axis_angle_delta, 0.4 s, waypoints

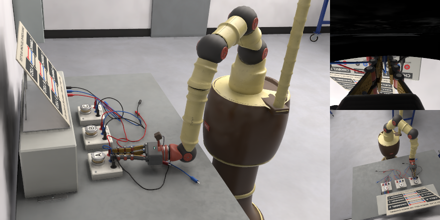R 685 214 878, 98 -20 -6, 20 98 -3, 11. Base. Camera 922 1387 1736, -30 -83 -48, -95 30 8

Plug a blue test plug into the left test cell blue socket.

position: -0.2 0.0 0.1; rotation: 0.38 0.84 0.40 1.3; gripper: 0.0
base: 0.0 0.0 0.0
